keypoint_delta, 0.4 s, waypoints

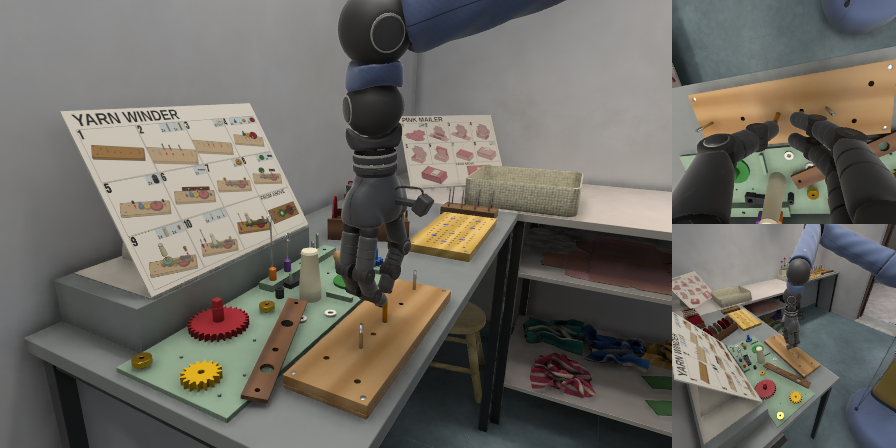R 64 286 617, 6 100 7, -67 9 -74, 13, tips 0 -18 176, 15 17 178, -15 17 178. Base. Camera 373, 0 29 96, 100 0 0

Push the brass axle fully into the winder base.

R494508492506497505512499511t500500500i500501500m500500500 B500500500
